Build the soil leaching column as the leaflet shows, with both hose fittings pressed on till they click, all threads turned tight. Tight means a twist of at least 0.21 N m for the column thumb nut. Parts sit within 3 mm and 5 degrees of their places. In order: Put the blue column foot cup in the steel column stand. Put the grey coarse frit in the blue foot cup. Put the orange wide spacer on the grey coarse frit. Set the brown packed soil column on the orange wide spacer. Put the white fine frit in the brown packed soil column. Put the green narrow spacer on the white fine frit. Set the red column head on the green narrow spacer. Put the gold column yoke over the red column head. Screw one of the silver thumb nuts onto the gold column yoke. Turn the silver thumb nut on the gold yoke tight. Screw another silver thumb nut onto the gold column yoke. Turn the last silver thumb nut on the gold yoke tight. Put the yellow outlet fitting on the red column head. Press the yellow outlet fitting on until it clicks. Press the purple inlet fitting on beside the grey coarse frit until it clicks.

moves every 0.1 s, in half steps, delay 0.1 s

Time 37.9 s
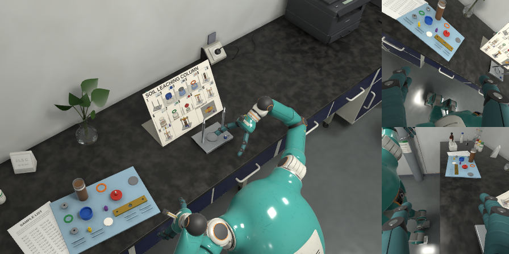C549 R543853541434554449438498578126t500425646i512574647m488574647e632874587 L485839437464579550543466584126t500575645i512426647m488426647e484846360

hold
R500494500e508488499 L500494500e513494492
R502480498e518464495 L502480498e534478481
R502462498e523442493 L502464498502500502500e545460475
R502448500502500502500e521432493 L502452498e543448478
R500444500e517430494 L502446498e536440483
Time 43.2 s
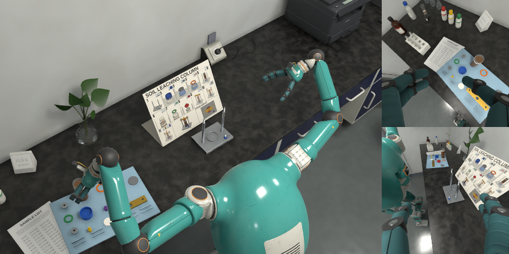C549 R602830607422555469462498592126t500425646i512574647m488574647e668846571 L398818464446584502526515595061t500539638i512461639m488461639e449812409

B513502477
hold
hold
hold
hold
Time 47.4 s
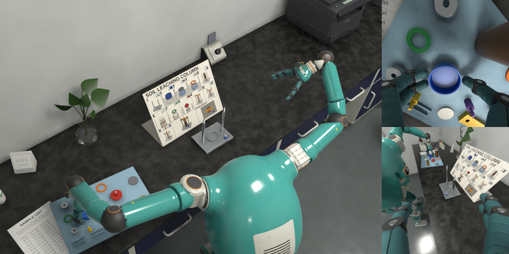C549 R607830608421555473467498594126t500425646i512574647m488574647e670846569 L387903477502600501537498593061t500539638i512461639m488461639e435820426

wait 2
Lt500496495i500505493m500505493
Lt500494492
Lt500495493i500505493m500505493
Lt500498497i500504496m500504496
Lt500502504i500501500m500501500
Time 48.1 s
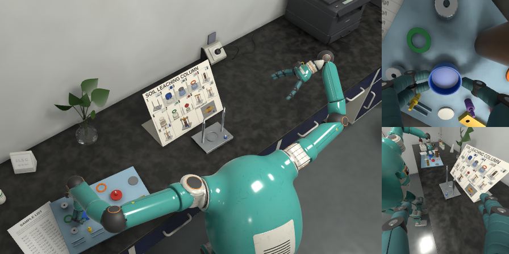C549 R607830608421555473467498594126t500425646i512574647m488574647e670846569 L387903477502600501536498593052t500535632i512466633m488466632e435820425

Lt500499505i500503501m500502501
Lt500494503i500504501m500503501
Lt500492500m500505499
L500494500i500506497m500506497
L500484500t500492496i500506496m500506496
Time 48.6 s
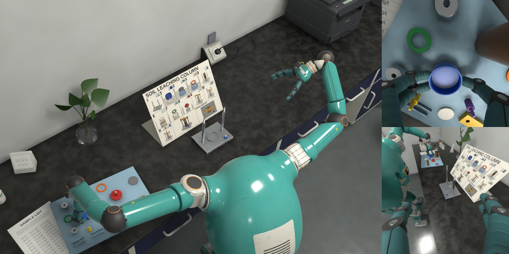C549 R607830608421555473467498594126t500425646i512574647m488574647e670846569 L387903477502600501536498593050t500535636i512467633m488468633e435820425

L500474500
L500470500t500492495
L500476502i500504499
hold
L500498500
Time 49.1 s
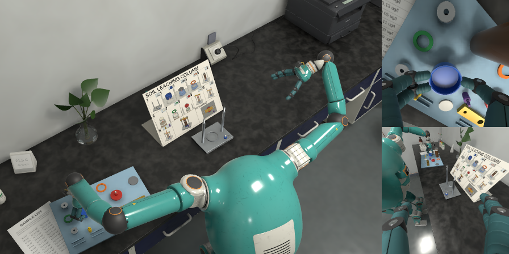C549 R607830608421555473467498594126t500425646i512574647m488574647e670846569 L387897477501600501537498593049t500534634i512467631m488469630e436819424

hold
Li500507498m500504499
L507494507
L521482519
L539470535500498500500
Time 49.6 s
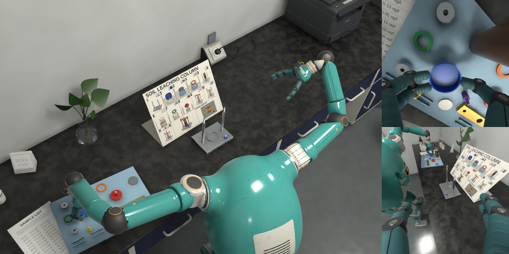C549 R607830608421555473467498594126t500425646i512574647m488574647e670846569 L388896478501600501537498593049t500534633i512467631m488470630e436819424

L556460551
L573458560502496502500e501502496
L590462568i500506499m500503500e498504500
L603470572502496500500e492500511
L611480573502496500500e485498524
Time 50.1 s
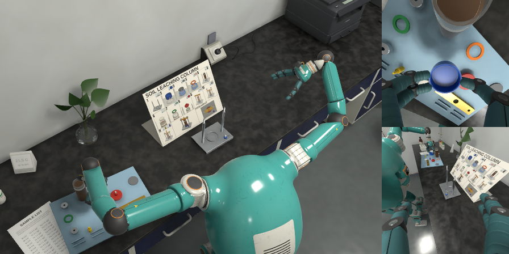C549 R607830608421555473467498594126t500425646i512574647m488574647e670846569 L405886490500600502534498594049t500534633i512467631m488470630e437819423

L613488569502496500500e480498533
L614496567502496500500e476494546
L616500566502496500500e470496561
L618502564
L618502564502496498500
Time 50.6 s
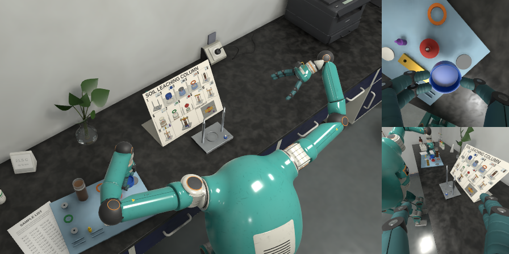C549 R607830608421555473467498594126t500425646i512574647m488574647e670846569 L439884510499600502531498595049t500534633i512467632m488469631e429817438

L620506564502494498500
L616506564
L618506564502496500500e486490643
L618506564502496500500
L620506564502496500500
